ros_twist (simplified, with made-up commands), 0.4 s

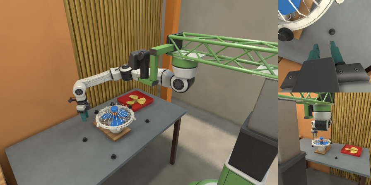R 823 392 178, -1 0 -100, -67 75 0, 33. Base. Camera -92 765 873, 62 -62 -48, -71 -71 -1

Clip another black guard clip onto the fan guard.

twist: {linear: {x: -0.021, y: 0.079, z: -0.219}, angular: {x: 0.01, y: 0.00, z: 0.34}}
gripper: {position: 0.033}
cmd_vel: {linear: {x: 0.000, y: 0.000}, angular: {z: 0.000}}
